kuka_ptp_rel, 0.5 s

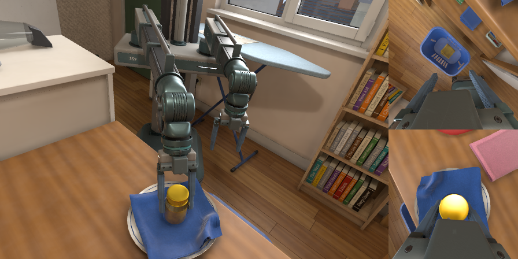R joints -13 209 209 0 -69 0, 934 28 60, 35 8 -93, 22 -98 -1, 58. L joints 2 93 124 0 -90 0, 669 189 44, 0 0 -100, 3 -100 0, 80. Torso joints 534. Camera 1319 -5 545, -82 10 -56, 3 99 13

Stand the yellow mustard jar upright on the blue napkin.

R: PTP_REL {A1 0.05, A2 0.4, A3 0.4, A4 0.08, A5 -0.03, A6 -0.08}
R: GRIP(48.5)
L: PTP_REL {A1 0.03, A2 -0.1, A3 -0.1, A4 0.06, A5 0.00, A6 -0.02}
